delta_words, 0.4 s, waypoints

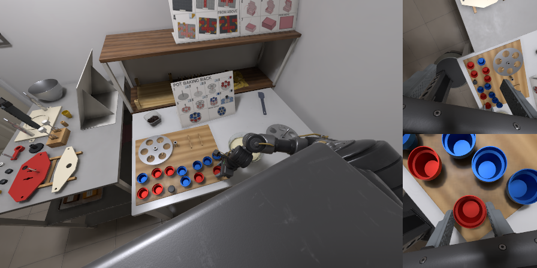R 93 717 273, -35 94 7, 21 0 98, 53. L -449 269 166, 0 100 0, 31 0 95, 110. Base. Head -26 54. Camera 1512, 0 81 58, 100 0 0

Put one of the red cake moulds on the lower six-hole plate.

R right 1 up 25 away 1 close 13 L right 0 B500500500
